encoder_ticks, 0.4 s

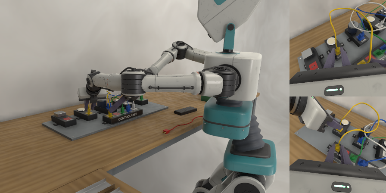R joints 105 -2 -114 85 -121 61 94, 594 88 79, 69 11 -72, 15 -99 0, 22. L joints 89 32 -97 64 -75 39 -17, 717 118 76, 51 -49 -71, -68 -73 1, 22. Torso joints 278. Base. Camera -66 1157 474, 40 -88 -25, -91 -42 3
3242,2026,747,3020,674,2747,3122,22,3065,2408,941,2781,1195,2497,1859,22,278,0,0,2048

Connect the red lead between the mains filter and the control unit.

3352,2111,801,3133,821,2794,3000,22,3163,2453,930,2868,1184,2610,1902,22,278,0,0,2048
